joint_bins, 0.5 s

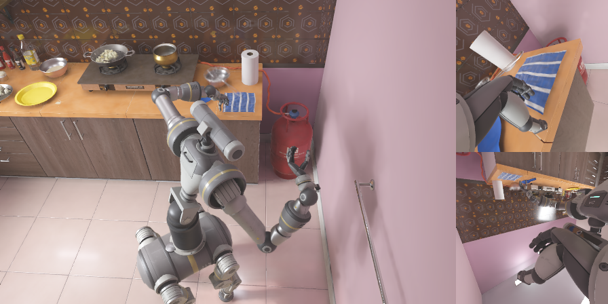R joints 44 28 27 127 -55 66 18, 541 -229 364, 61 44 66, -38 89 -25, 49, tips 13 9 104, 18 70 105, 3 70 105, -10 70 102, -22 69 93. L joints 69 97 -57 101 -113 42 -138, 582 560 58, 2 1 -100, -92 -39 -2, 53, tips 13 -7 105, 18 -72 105, 3 -72 105, -10 -73 102, -23 -74 92. Torso joints 153. Camera -198 -991 1421, 32 62 -71, 87 -49 -4

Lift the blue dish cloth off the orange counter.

128 128 128 128 128 128 128 154 128 128 128 128 128 128 128 128 128 128 128 128 128 128 128 129 96 134 85 131 130 103 168 128 128 128 128 128 128 128 128 128 128 128 128 128 128 128 128
